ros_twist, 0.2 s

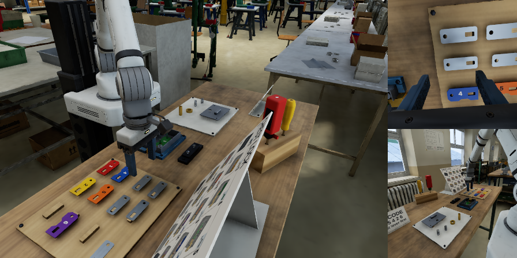R 479 -334 64, 0 0 -100, -1 -100 0, 69. Base. Camera 843 -729 490, -40 75 -52, 87 48 2

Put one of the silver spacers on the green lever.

twist: {linear: {x: 0.012, y: -0.045, z: -0.070}, angular: {x: 0.03, y: 0.01, z: 0.00}}
gripper: {position: 0.069}
cmd_vel: {linear: {x: 0.000, y: 0.000}, angular: {z: 0.00}}
